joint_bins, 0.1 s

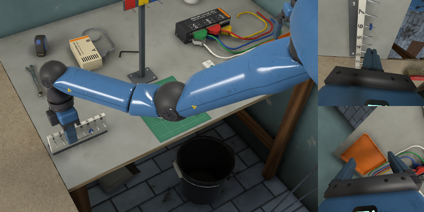R joints -21 45 59 0 -104 21, 637 3 136, 0 0 -100, 0 100 0, 94. L joints 70 42 54 -6 -102 47, 254 750 76, -14 -8 -99, -87 -46 16, 4. Torso joints 725. Base. Camera -493 564 1013, 68 -6 -73, -6 -100 2

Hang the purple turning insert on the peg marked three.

128 128 128 128 128 128 255 128 128 127 128 128 128 0 128 128 128 128
